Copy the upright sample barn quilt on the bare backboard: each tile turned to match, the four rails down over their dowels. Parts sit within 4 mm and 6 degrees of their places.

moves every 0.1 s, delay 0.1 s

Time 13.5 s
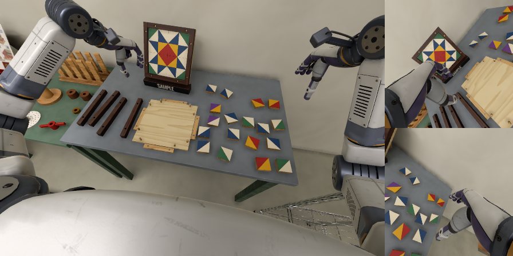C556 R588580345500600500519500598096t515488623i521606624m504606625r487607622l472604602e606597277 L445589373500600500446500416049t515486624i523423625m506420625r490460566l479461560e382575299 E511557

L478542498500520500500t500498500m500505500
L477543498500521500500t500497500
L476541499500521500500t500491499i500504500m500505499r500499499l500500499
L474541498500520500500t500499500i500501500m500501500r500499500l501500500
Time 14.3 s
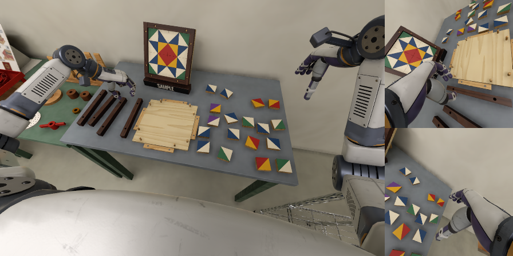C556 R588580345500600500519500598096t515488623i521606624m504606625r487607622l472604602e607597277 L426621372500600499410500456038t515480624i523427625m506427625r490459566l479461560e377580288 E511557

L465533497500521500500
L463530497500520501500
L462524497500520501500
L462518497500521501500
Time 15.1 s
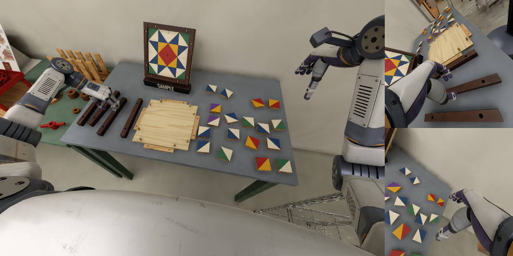C556 R588580345500600500519500598096t515488623i521606624m504606625r487607622l472604602e607597277 L400639369501600500401501510038t515479624i523426625m506427625r490459566l479461560e384584296 E511557

L499511500500516501500
hold
L500501500
hold
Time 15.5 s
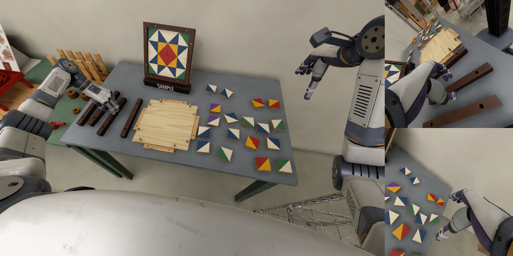C556 R588580345500600500519500598096t515488623i521606624m504606625r487607622l472604602e606597277 L399643369500600500404500527038t515479624i523426625m506427625r490459566l479461560e389584302 E511557

hold
L501507500
L501514500
L501517500
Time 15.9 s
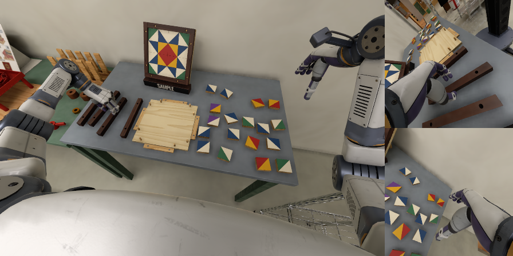C556 R588580345500600500519500598096t515488623i521606624m504606625r487607622l472604602e606597277 L399644369500600500404500527038t515479624i523426625m506427625r490459566l479461560e390584302 E511557

L500515500t500496500i500505500m500505500
L500510500
L500507500t500496500i500505500m500505500
L500504500t500497500i500505500m500505500
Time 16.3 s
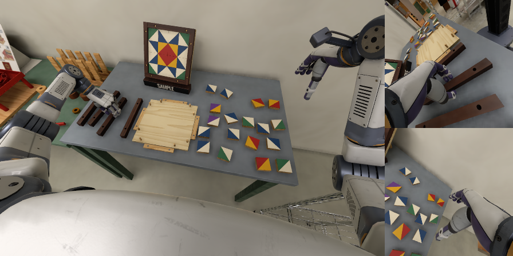C556 R588580345500600500519500598096t515488623i521606624m504606625r487607622l472604602e607597277 L399649369500600500404500527030t515476624i523431625m506432625r490459566l479461560e392586303 E511557

Lt500497500i500505500m500505500
Lt500497500i500505500m500505500
Lt500496500i500505500m500505500
Li500505500m500506500
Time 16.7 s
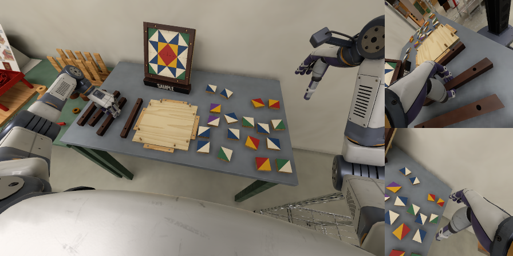C556 R588580345500600500519500598096t515488623i521606624m504606625r487607622l472604602e606597277 L399650369500600500404500527021t515473624i524437626m506437626r490459566l479461560e392586303 E511557

Lt499500500i500502500m500501500
Lt500495499i500502499m500502498r500500499l500500499
L500499500t501489497i499504498m500504497r500500497l500500498
L500492500t501486496i499505498m500506497l500500497
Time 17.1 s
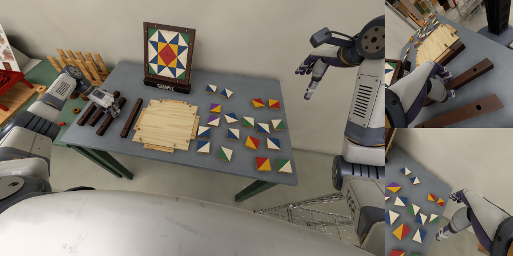C556 R588580345500600500519500598096t515488623i521606624m504606625r487607622l472604602e606597277 L399650369500600500404500527019t515473624i524439626m506439625r490459566l479461559e392586303 E511557

L501483500500501500500r500500497
L503474499500506500500i499507498m500507498r500500497l501500497
L507470496500513500500
L516472490499518500500r500500497l501499498
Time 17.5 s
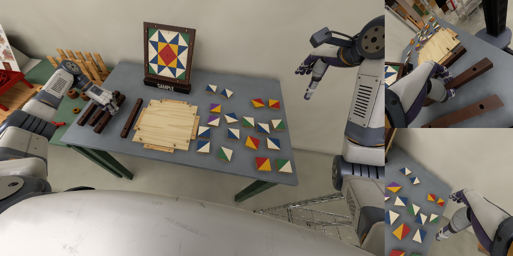C556 R589580345500600500519500598096t515488623i521606624m504606625r487607622l472604602e607597277 L400643369500600500405500532017t516471624i523439625m506439625r491460562l479461556e391585303 E511557

L525477484499520500500l500500498e493496496
L532486479499521499500i499506498r499500497l500500498e493500493
L535493477500522499500e494501493
L537498476500522499500e496500495
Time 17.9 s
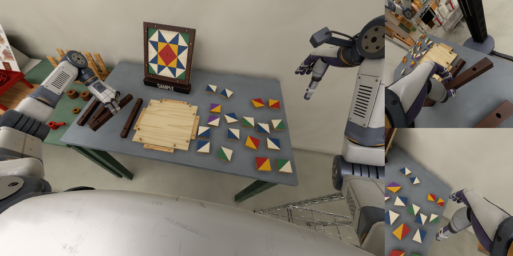C556 R588580345500600500519500598096t515488623i521606624m504606625r487607622l472604602e607597277 L409635363500600500417500556017t516471624i523439625m506439626r490460558l479461553e388583301 E511557

L538500477500521500500r500499498l500499499e497498498
L537500476499521500500e498496501
L538500476499521500500e501497503
L537499476500522499500r500498499l500499499e504498506
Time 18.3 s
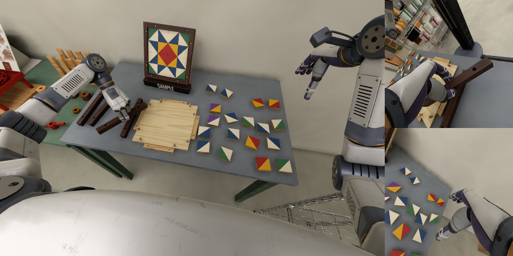C556 R588579345500600500519500598096t515488623i521606624m504606625r487607622l472604602e607597277 L424635353499600500437499578017t516471624i523439625m506439626r490459557l479460552e386582300 E511557

L538500477500521499500e506498508
L538500477500521499500e507498510
L538500477499521500500e509496512
L537500476499522500500e512497514
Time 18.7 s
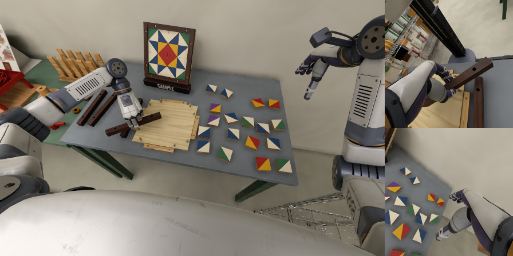C556 R588580345500600500519500598096t515488623i521606624m504606625r487607622l472604602e607597277 L439635344500600501462499592017t516471624i523439625m506439626r490457556l478459551e388581302 E511557

L536499477500521500500e513494516
L534500478500521500500e514492517
L531500480500521500500e516493518
L527502483499522500500e518493518
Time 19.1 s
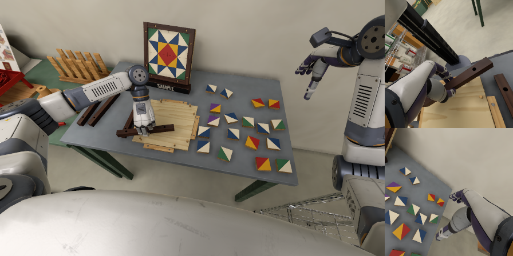C556 R588580345500600500519500598096t515488623i521606624m504606625r487607622l472604602e607597277 L452635335499600501490499600017t516471624i523439625m506439626r490457556l478459551e393579308 E511557

L523504486499521500500e518491518
L516507490499517499500e515491515
L509510494500512499500e510496509
L503508497
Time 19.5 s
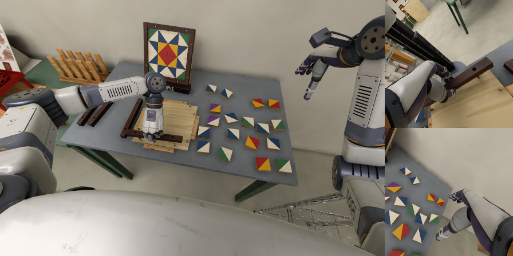C556 R588580345500600500519500598096t515488623i521606624m504606625r487607622l472604602e606597277 L460637330500600500516500599017t516471624i523439625m506439626r490457556l478459551e400576315 E511557

L501504499500502500500
hold
hold
hold
L500501500500500499500
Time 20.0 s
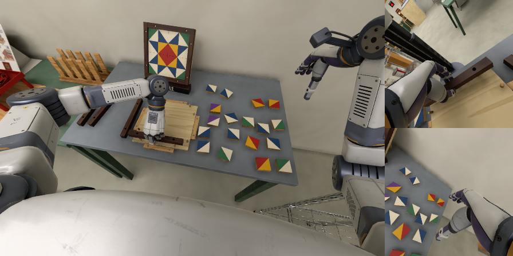C556 R588580345500600500519500598096t515488623i521606624m504606625r487607622l472604602e606597277 L461639330500600500519500598017t516471624i523439625m506439626r490457556l478459551e401576316 E511557

L499503499499500497500
L499505498499500497500
L499506498
L500506499500501499500
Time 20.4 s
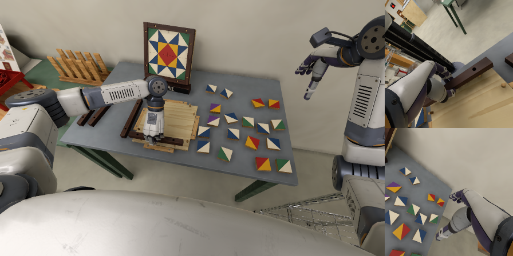C556 R588580345500600500519500598096t515488623i521606624m504606625r487607622l472604602e607597277 L461640329503600499519500598017t516471624i523439625m506439626r490457556l478459551e400577315 E511557

L500504500
L500503500
L500502501
L500502501
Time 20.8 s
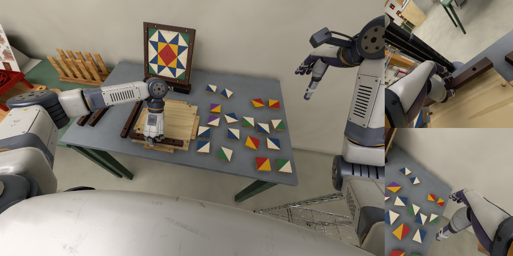C556 R588580345500600500519500598096t515488623i521606624m504606625r487607622l472604602e606597277 L461642329503600499520500598017t516471624i523439625m506439626r490457556l478459551e400578315 E511557

L500502500
L500502499
L500502499
L500503500
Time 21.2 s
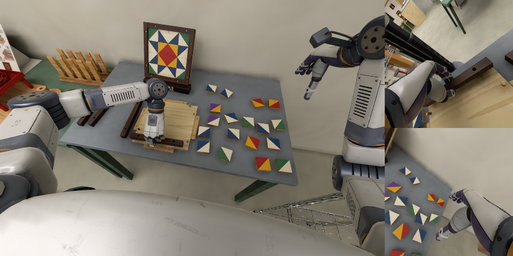C556 R588580345500600500519500598096t515488623i521606624m504606625r487607622l472604602e606597277 L461643329503600499520500598017t516471624i523439625m506439626r490457556l478459551e401578315 E511557

L500504500
L500506500
L500506500
L500506500
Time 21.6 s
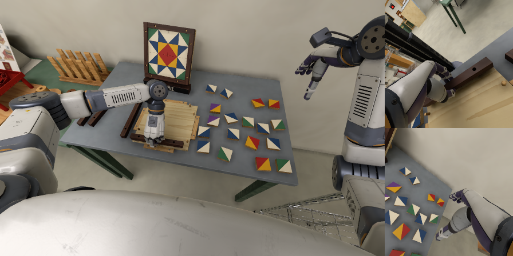C556 R588580345500600500519500598096t515488623i521606624m504606625r487607622l472604602e606597277 L461645329503600499520500598017t516471624i523439625m506439626r490457556l478459551e401579314 E511557

L500506500
L500505500
L500503500
L500501500
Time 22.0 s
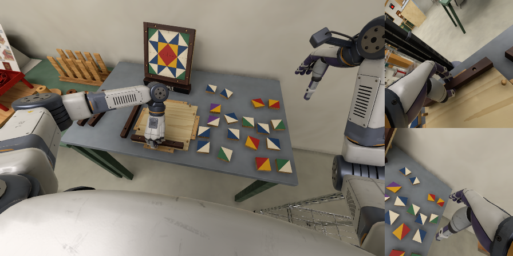C556 R588580345500600500519500598096t515488623i521606624m504606625r487607622l472604602e607597277 L461647329503600499520500598017t516471624i523439625m506439626r490457556l478459551e401580314 E511557

hold
hold
L500500500t501494498i500503499m500504498
Lt499500500i500501500m500501500
Lt500502500i500498500m500498500
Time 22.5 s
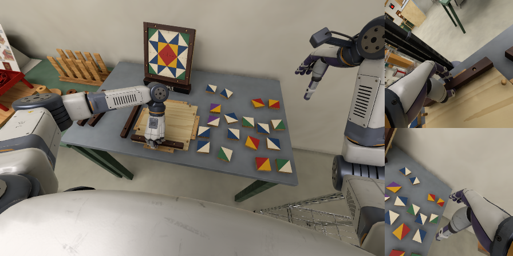C556 R588580345500600500519500598096t515488623i521606624m504606625r487607622l472604602e607597277 L461647329503600499520500598018t516472624i524439625m507439626r490457556l478459551e401580314 E511557

Lt500504500i500495500m500495500
Lt500505500i500492500m500490500r500501502l500501501
Lm500492500r500503503l500502505
Lt499500500m500496499r500502506l500501504
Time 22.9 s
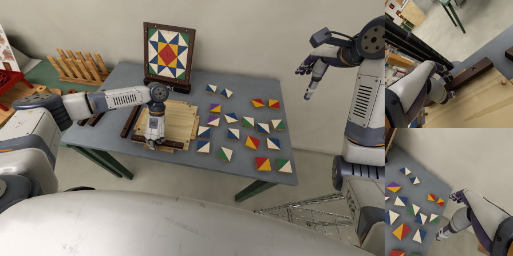C556 R588580345500600500519500598096t515488623i521606624m504606625r487607622l472604602e606597277 L461647329503600499520500598030t515477624i524432625m507431626r490458557l478460552e401580314 E511557

Lt500499500r500501504
L500495500m500501500l501500502
L500487500r500500502
L498480502500496500500t500503500i500496500m500497500
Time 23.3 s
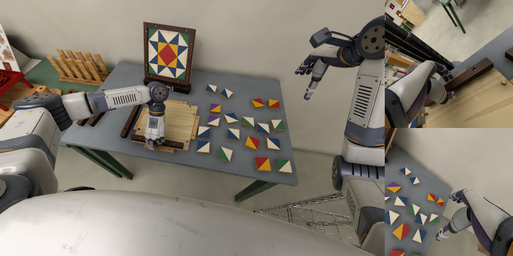C556 R588580345500600500519500598096t515488623i521606624m504606625r487607622l472604602e607597277 L461646329503600499520500598032t515477624i524430625m507430625r490460562l478461556e401580314 E511557

L495480506500490500500r500500502l500500502
L490484510500485501500r500500502
L485490515499482501500r500500502l500500502
L482494519499480500500r500500502
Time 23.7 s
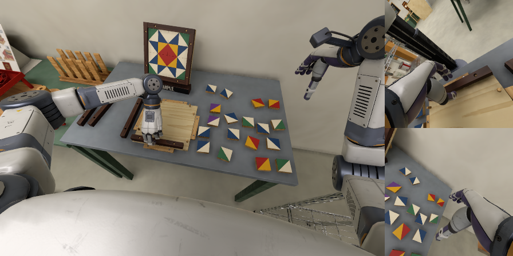C556 R588580345500600500519500598096t515488623i521606624m504606625r487607622l472604602e606597277 L458639332503600500506500600038t515479624i524426625m507427625r490460565l478461558e398577313 E511557

L480498521499480500500
L479499521500480501500e489493494
L479500521500480501500e489492494
L479500522500480501500
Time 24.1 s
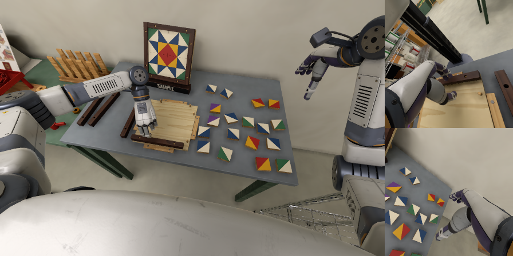C556 R588580345500600500519500598096t515488623i521606624m504606625r487607622l472604602e607597277 L451638340502600499479501598038t515479624i524426625m507427625r490460566l479461559e393575310 E511557

L479500522500480500500
L479500522500480500500
L478500522500480501500
L479500522500480501500
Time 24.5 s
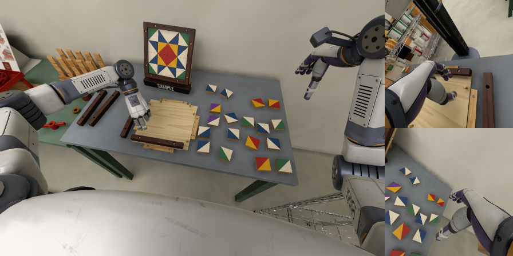C556 R588580345500600500519500598096t515488623i521606624m504606625r487607622l472604602e607597277 L442638348502600499453502588038t515479624i524426625m507427625r490460566l479461559e390573308 E511557

L479500522500480501500
L479500521500480500500
L480500520500480500500
L482500518500481501500
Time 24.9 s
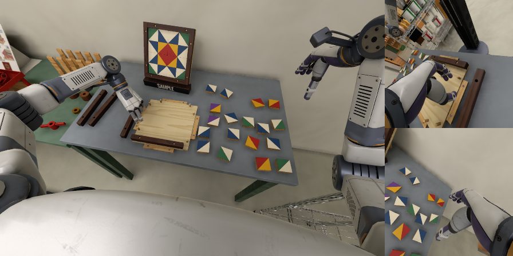C556 R588580345500600500519500598096t515488623i521606624m504606625r487607622l472604602e606597277 L434638357502600499431502572038t515479624i524426625m507427625r490460566l479461559e388572307 E511557

L484501517501481501500
L486503516501480501500
L487505514500480501500
L489506511500480500500e494497495
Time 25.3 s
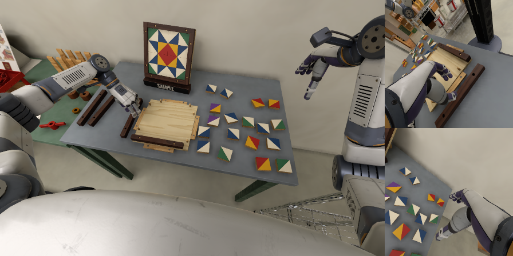C556 R588580345500600500519500598096t515488623i521606624m504606625r487607622l472604602e606597277 L428638364501600500414501552038t515479624i524426625m507427625r490460566l479461559e387572305 E511557

L491507509500480500500
L493507506501480500500
L496508504501481501500
L498506502501485501500
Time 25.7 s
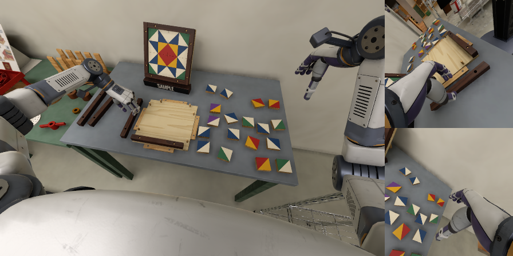C556 R588580345500600500519500598096t515488623i521606624m504606625r487607622l472604602e606597277 L425641367500600500404500527038t515479624i524426625m507427625r490460566l479461559e384572303 E511557

L499504501500491500500
L500501500
hold
hold
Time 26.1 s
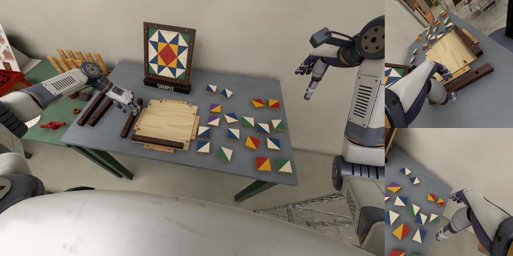C556 R588580345500600500519500598096t515488623i521606624m504606625r487607622l472604602e606597277 L424643367500600500401500516038t515479624i524426625m507427625r490460566l479461559e382572300 E511557

L500507500
L501513499501501500500
L501517499
L500515500t500496500i500505500m500504500
L500511500
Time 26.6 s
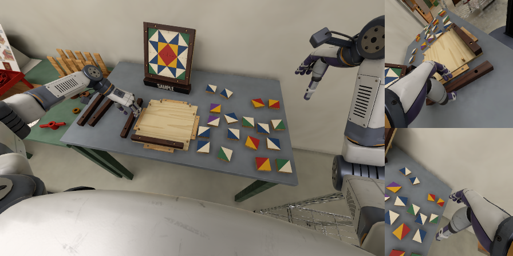C556 R588580345500600500519500598096t515488623i521606624m504606625r487607622l472604602e607597277 L425647367500600500401500517038t515479624i524426625m507427625r490460566l479461559e383574300 E511557

L500507500t500496500i500505500m500504500
L500504500t500497500i500505500m500504500
Lt500497500i500505500m500504500
Lt500497500i500505500m500504500
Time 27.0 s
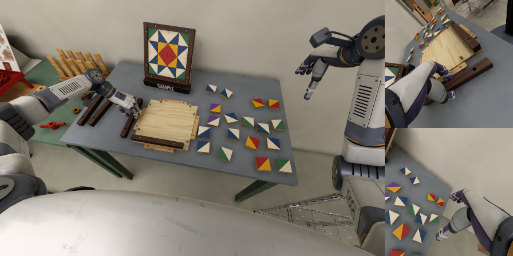C556 R588580345500600500519500598096t515488623i521606624m504606625r487607622l472604602e607597277 L425650367500600501401500517028t515475624i524433626m507432625r490460566l479461559e384575301 E511557

Lt500497500i500506500m500505500
Lt500497500i500506500m500504500
Lt500499500i500501499m500505500
Lt500501500m500505500
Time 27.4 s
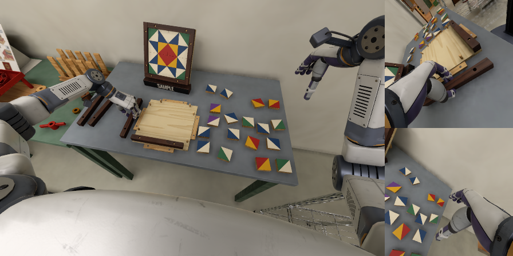C556 R588580345500600500519500598096t515488623i521606624m504606625r487607622l472604602e606597277 L425650367500600501401500517020t515473624i524438626m507437625r490460566l479461559e384575301 E511557

L500499500t500497499i499504499m500501499
L500493500t501490498i499507499m499502498r500500498l500500499
L501484500t501485497i499508499m499503498r500500497l501500497
L505473499t501485496m500505498
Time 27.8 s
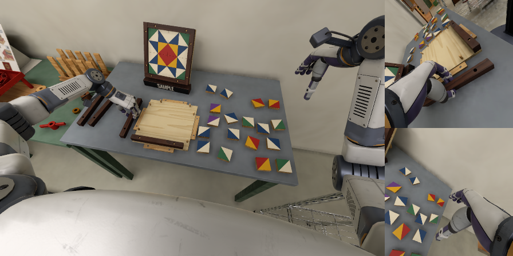C556 R588580345500600500519500598096t515488623i521606624m504606625r487607622l472604602e607597277 L425649367500600501401500517019t515473624i524440625m506439625r490460566l478461559e384575301 E511557

L511468497i499508497r500500497l501499497
L525469494i498509497m500506498r500500497
L540476491499501500500t502487497r500500497l500500498e499490503
L550487489r500500497l500500498
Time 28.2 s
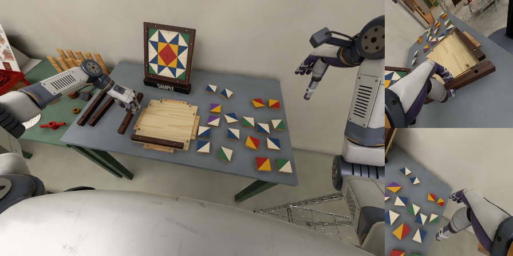C556 R589580345500600500519500598096t515488623i521606624m504606625r487607622l472604602e607597277 L429638366500600501401500517017t515472624i524440626m507439625r490460562l479460555e381571299 E511557

L555495489
L556500487500500500500r500499497l500499498
L556500487
L556500487
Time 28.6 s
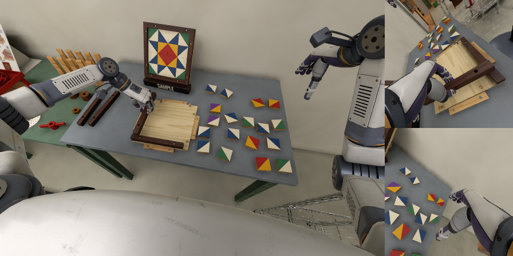C556 R588580345500600500519500598096t515488623i521606624m504606625r487607622l472604602e606597277 L449635362500600500402500518017t515472624i523440626m507439625r491460558l479460553e384571302 E511557

L557500487500501500500i499508497m499505498r499499499l500499499e519506517
L557500488e521505518
L556499488e524506519
L553499488r500498499e525507518
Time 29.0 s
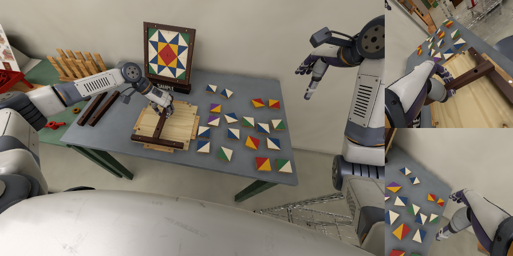C556 R588580345500600500519500598096t515488623i521606624m504606625r487607622l472604602e607597277 L472635357499600500402499518017t515472624i524440626m506439625r490459557l478458551e391574309 E511557

L551500488500501499500e525508516
L545501490e525507515
L538503491e522506512
L525508494
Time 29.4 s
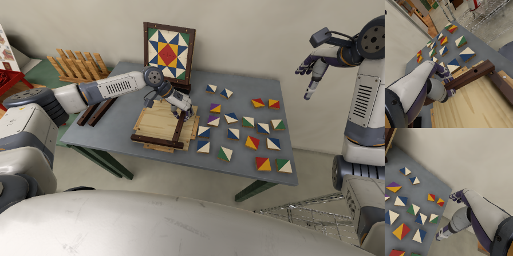C556 R588580345500600500519500598096t515488623i521606624m504606625r487607622l472604602e607597277 L491635352500600500402500519017t515472624i524440626m506439625r490457556l478458551e401577316 E511557

L515511497
L505509499
hold
hold
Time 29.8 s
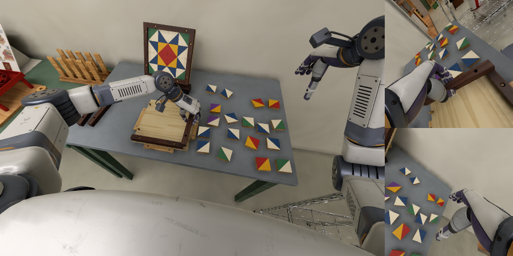C556 R588580345500600500519500598096t515488623i521606624m504606625r487607622l472604602e606597277 L499639350500600500402500519017t515472624i524440626m506439625r490457556l478458551e406579318 E511557

hold
L501501500
L503502499499499500500
L504504499499498500500
L503504499499497500500
